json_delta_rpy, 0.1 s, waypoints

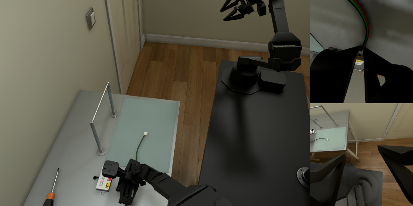R 215 -486 357, 67 19 -72, 31 -95 4, 66. L 455 221 15, 54 6 -84, -12 99 0, 9. Camera 226 517 893, 19 -63 -76, -96 -28 0

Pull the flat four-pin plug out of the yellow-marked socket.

{"right": {"position": {"x": 0.0, "y": 0.3, "z": 0.0}, "rotation": {"roll": 0.0, "pitch": 0.1, "yaw": 0.2}}, "left": {"position": {"x": -5.0, "y": -0.6, "z": 0.0}, "rotation": {"roll": -0.2, "pitch": -0.4, "yaw": -0.1}, "grip": 0.00}}
